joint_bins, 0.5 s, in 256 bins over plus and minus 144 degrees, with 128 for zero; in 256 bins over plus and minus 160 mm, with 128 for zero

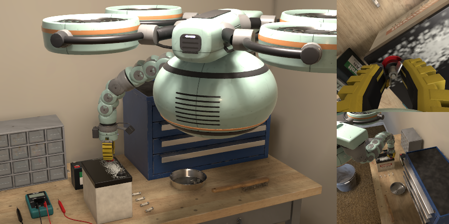R joints -70 33 -17 -10 6 -19 171, 217 454 1082, -1 0 -100, -94 -34 1, 20. Torso joints 852. Camera -1219 -326 1754, 89 34 -30, 35 -93 0

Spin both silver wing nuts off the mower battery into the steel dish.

130 128 127 129 128 128 123 4 128
